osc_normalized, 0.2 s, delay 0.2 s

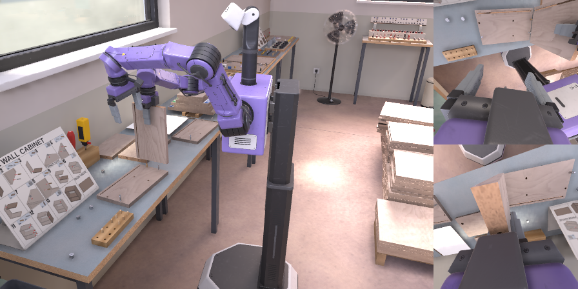R 469 48 1054, 0 0 -100, 23 97 0, 22. L 459 277 1171, -10 -19 -98, -45 -87 21, 94. Base. Camera -105 1523 1663, 17 -89 -42, -98 -19 1

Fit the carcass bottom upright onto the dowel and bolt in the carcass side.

[0.009, -0.006, -0.051, -0.001, 0.000, -0.014, 1.00, 0.000, 0.000, 0.000, 0.000, 0.000, 0.000, -1.00, 0.000, 0.000, 0.000]
